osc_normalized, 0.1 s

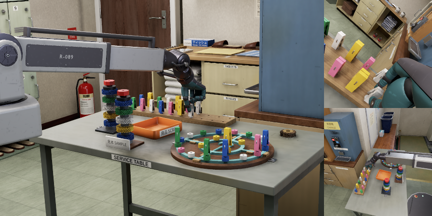R 837 83 57, 0 0 -100, 96 29 0, 0, tips 15 36 122, 16 64 122, 6 36 87, -8 31 78, -19 33 70. Base. Camera -477 -1365 542, 61 75 -24, 77 -63 -3

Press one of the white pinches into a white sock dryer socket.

[0.000, 0.000, 0.000, 0.000, 0.000, 0.000, 1.00, 0.013, 0.056, -0.043, 0.013, -0.061, -0.032, 0.000, 0.000, 0.000, 0.000, 0.000, 0.000, 0.007, -0.001, -0.007, 0.000, 0.000, 0.000]
